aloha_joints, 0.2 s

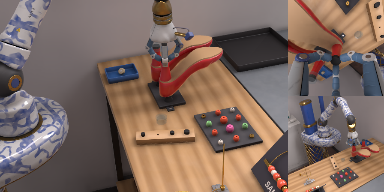R joints -17 37 -50 87 32 70 147, 547 -133 164, 3 4 -100, -99 10 -3, 24, tips 0 -20 131, 17 10 131, -18 10 132. Torso joints 478. Camera -219 -1166 857, 46 71 -54, 81 -58 -7
[-0.290, 0.643, -0.876, 1.514, 0.567, 1.230, 2.561, 0.17, 0.000, -0.020, 0.131, 0.017, 0.010, 0.131, -0.018, 0.010, 0.132, 0.478]

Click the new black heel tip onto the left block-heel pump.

[-0.290, 0.628, -0.884, 1.495, 0.554, 1.259, 2.569, 0.23, 0.000, -0.026, 0.131, 0.022, 0.013, 0.131, -0.023, 0.013, 0.132, 0.478]
